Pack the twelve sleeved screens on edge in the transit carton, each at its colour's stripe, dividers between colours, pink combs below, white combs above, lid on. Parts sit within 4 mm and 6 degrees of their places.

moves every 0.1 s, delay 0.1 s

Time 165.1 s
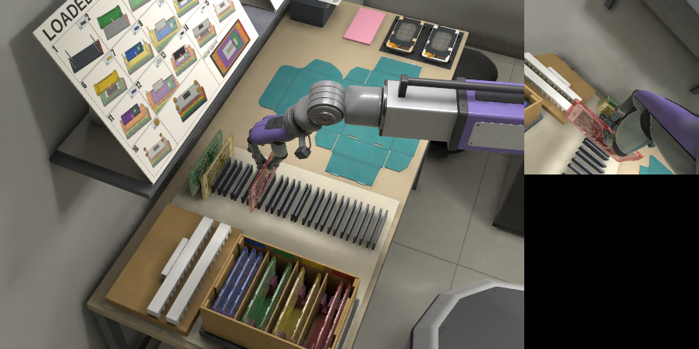C550 R501748462500600500406499534004t515538621i523558622m506556622r492528565l483531556e554697453

R524489450
R520495447
R517499445499499499500
R517500443
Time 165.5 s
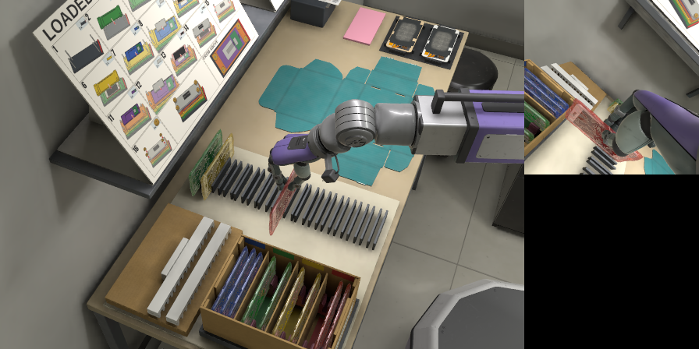C550 R511743443499600501406499533004t515538621i523558622m506556622r492529564l483531556e564693437

R517501444
R516501444499499500500
R516501444499498500500
R516501444
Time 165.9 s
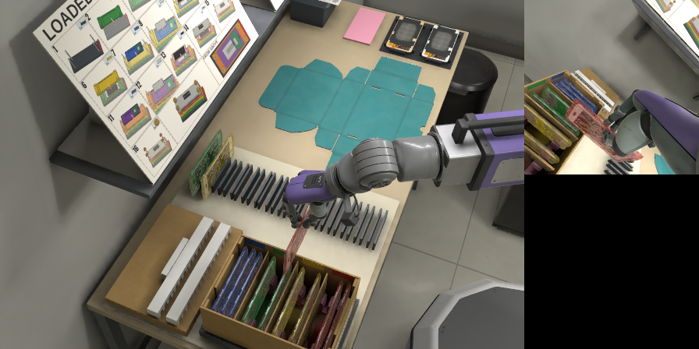C550 R517743420500600501405499532004t515538621i523558622m506556622r492529564l483531556e570694419

R515501447
R513501453
R511500461
R509500471500499499500
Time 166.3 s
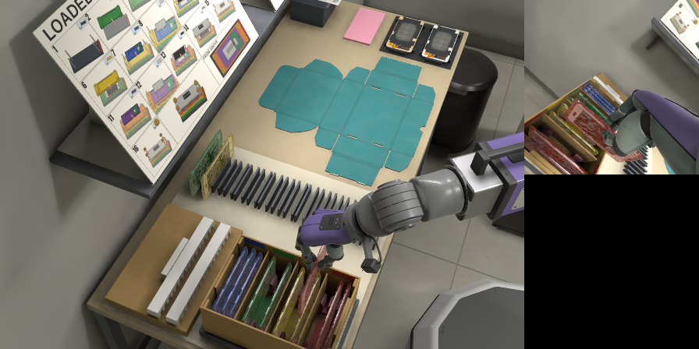C550 R523744399499600500405499531004t515538621i523558622m506556622r492529564l483531556e575694403

R506499483
R503499493t500509496m500495498
hold
R500499501499500500500
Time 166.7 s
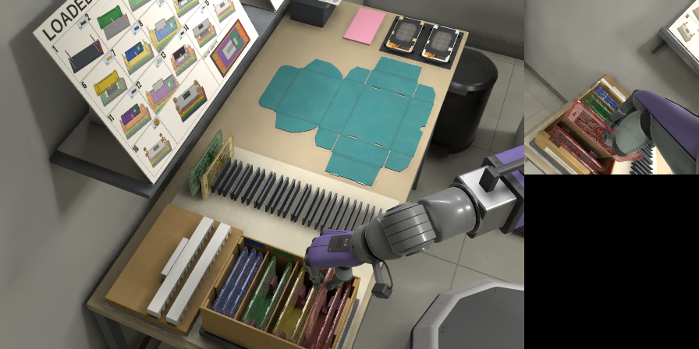C550 R525744390500600501405500530004t515538621i523558622m506556622r492529564l483531556e576694396

hold
R500500501
R500504501499502501500
R499511502499503502500
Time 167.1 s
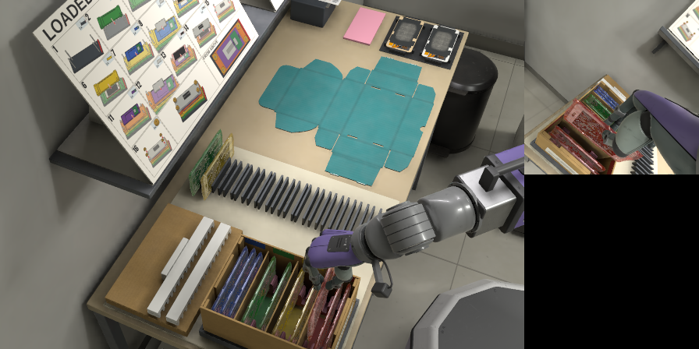C550 R525744390500600500405500530004t515538621i523558622m507556623r492529564l483531556e576694396

R499521502499503502500
R500530501
R501534500
R501534500
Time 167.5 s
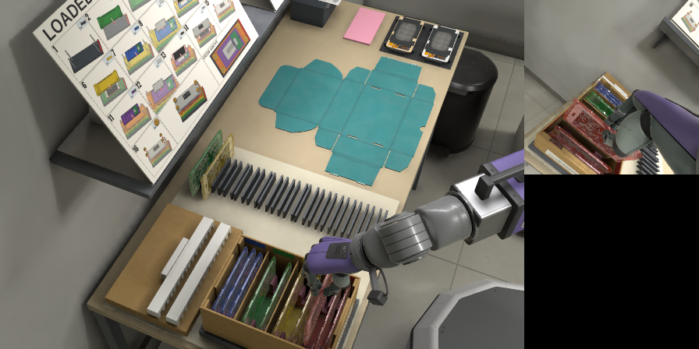C550 R525752391498600499406499534004t515538621i523558622m507556623r492529564l483531556e576701396

R500527501
R500520501
R501515501
R501514501
